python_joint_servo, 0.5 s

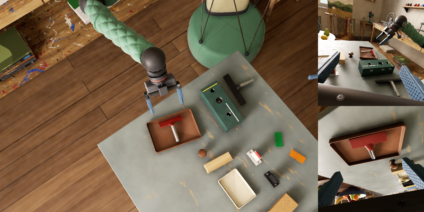R joints 59 65 -44 113 -110 77 -158, 798 -405 944, 57 18 -80, -31 95 -1, 110. L joints 48 35 -24 103 113 -61 138, 806 126 1054, 14 -99 -7, -99 -14 -4, 110. Torso joints 496. Camera 1182 -368 2133, -31 -5 -95, 2 100 -6
right.servo_j([1.031, 1.141, -0.760, 1.974, -1.914, 1.344, -2.750])
right.gripper.move(0.110)
left.servo_j([0.845, 0.613, -0.416, 1.802, 1.974, -1.058, 2.409])
left.gripper.move(0.110)
torso.move(0.496)

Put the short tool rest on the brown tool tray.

right.servo_j([1.035, 1.145, -0.757, 1.975, -1.906, 1.351, -2.751])
